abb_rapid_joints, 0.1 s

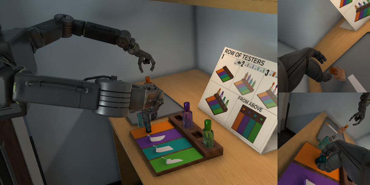R joints 76 15 -107 74 108 -36 -41, 505 64 40, 0 0 -100, 4 100 0, 19, tips 13 22 105, 20 54 105, 5 53 106, -8 33 55, -18 33 50. L joints 102 65 -122 82 78 -36 32, 596 441 151, 0 0 -100, -100 -10 0, 39, tips 13 -14 104, 20 -65 105, 5 -66 106, -8 -33 56, -18 -33 50. Torso joints 752. Base. Camera 344 -901 604, 13 91 -39, 97 -19 -12
T_ROB_R: MoveAbsJ [76.5,14.7,-106.5,74.4,107.5,-35.5,-41.4], vmax, fine, tool0;
T_ROB_R: g_MoveTo 18.8;
T_ROB_R: Set_thumb [12.9,21.9,104.6];
T_ROB_R: Set_index [20.2,53.5,105.1];
T_ROB_R: Set_middle [5.1,53.0,105.7];
T_ROB_R: Set_ring [-7.9,33.4,55.3];
T_ROB_R: Set_little [-17.6,32.5,50.1];
T_ROB_L: MoveAbsJ [102.0,65.1,-122.4,81.8,78.2,-35.7,32.2], vmax, fine, tool0;
T_ROB_L: g_MoveTo 39.0;
T_ROB_L: Set_thumb [12.8,-13.5,104.5];
T_ROB_L: Set_index [19.7,-64.7,105.5];
T_ROB_L: Set_middle [5.2,-65.6,105.5];
T_ROB_L: Set_ring [-8.2,-33.4,55.6];
T_ROB_L: Set_little [-18.3,-32.6,49.6];
Set_torso [751.7];
Set_base [0.0,0.0,0.0];

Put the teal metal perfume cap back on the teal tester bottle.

T_ROB_R: MoveAbsJ [77.1,15.1,-106.5,75.2,107.4,-35.7,-40.8], vmax, fine, tool0;
T_ROB_R: g_MoveTo 4.6;
T_ROB_R: Set_thumb [12.8,26.2,103.6];
T_ROB_R: Set_index [20.1,52.7,105.0];
T_ROB_R: Set_middle [5.2,51.2,104.6];
T_ROB_R: Set_ring [-7.9,33.4,54.8];
T_ROB_R: Set_little [-17.1,32.6,49.8];
T_ROB_L: Set_thumb [12.5,-13.4,104.8];
T_ROB_L: Set_index [19.7,-64.8,105.5];
T_ROB_L: Set_middle [5.3,-65.8,105.5];
T_ROB_L: Set_ring [-8.3,-33.3,55.6];
T_ROB_L: Set_little [-18.1,-32.6,49.7];
Set_base [0.1,0.0,0.0];
